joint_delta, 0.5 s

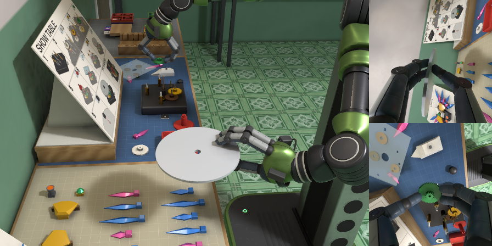R joints 3 -5 88 -9 -44 -166, 493 -253 90, 0 1 -100, -97 22 0, 30, tips 0 -24 128, 12 23 130, -12 23 130. L joints 66 -13 77 61 -80 -115, 384 335 177, 88 -45 17, 15 -8 -98, 0, tips 0 9 144, 12 -7 146, -12 -6 146. Torso joints 825. Base. Camera 528 928 625, -9 -83 -56, -100 9 2

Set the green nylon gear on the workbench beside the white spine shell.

R517561288388633650485t500507497i500493497m500493497 L501500500501499498500t500475486i500527483m500523487 B500500500
